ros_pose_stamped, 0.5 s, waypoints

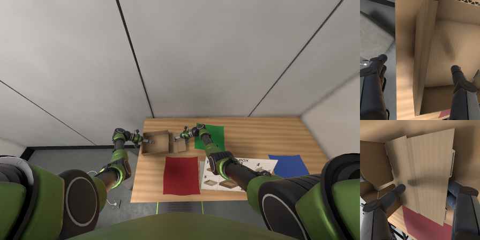R 526 3 36, -4 46 -88, 7 -88 -47, 59, tips 0 -39 145, 12 38 146, -12 38 146. L 503 294 29, 1 -29 -96, 7 -96 29, 126, tips 0 75 146, 12 -73 147, -12 -77 145. Base. Camera 105 1 979, 56 0 -83, -1 -100 0
right_pose: {position: {x: 0.5259, y: 0.0033, z: 0.0357}, orientation: {x: -0.970, y: -0.037, z: 0.011, w: 0.240}}
right_gripper: {position: 0.0594}
right_thumb: {thumb_x: 0.0000, thumb_y: -0.0386, thumb_z: 0.1452}
right_index: {index_x: 0.0115, index_y: 0.0379, index_z: 0.1465}
right_middle: {middle_x: -0.0115, middle_y: 0.0379, middle_z: 0.1464}
left_pose: {position: {x: 0.5026, y: 0.2942, z: 0.0289}, orientation: {x: 0.989, y: 0.034, z: 0.002, w: 0.144}}
left_gripper: {position: 0.1261}
left_thumb: {thumb_x: 0.0000, thumb_y: 0.0750, thumb_z: 0.1457}
left_index: {index_x: 0.0115, index_y: -0.0734, index_z: 0.1466}
left_middle: {middle_x: -0.0115, middle_y: -0.0775, middle_z: 0.1453}
base: {forward: 0.0000, left: 0.0000, turn_left: 0.000}

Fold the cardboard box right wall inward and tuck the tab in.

right_pose: {position: {x: 0.5267, y: 0.0032, z: 0.0350}, orientation: {x: -0.970, y: -0.037, z: 0.012, w: 0.240}}
right_gripper: {position: 0.0597}
right_thumb: {thumb_x: 0.0000, thumb_y: -0.0390, thumb_z: 0.1449}
right_index: {index_x: 0.0115, index_y: 0.0381, index_z: 0.1465}
right_middle: {middle_x: -0.0115, middle_y: 0.0382, middle_z: 0.1464}
left_pose: {position: {x: 0.5035, y: 0.2921, z: 0.0411}, orientation: {x: 0.999, y: 0.035, z: -0.004, w: 0.030}}
left_thumb: {thumb_x: 0.0000, thumb_y: 0.0749, thumb_z: 0.1458}
left_index: {index_x: 0.0115, index_y: -0.0739, index_z: 0.1473}
left_middle: {middle_x: -0.0115, middle_y: -0.0744, middle_z: 0.1465}
base: {forward: -0.0002, left: -0.0002, turn_left: 0.000}
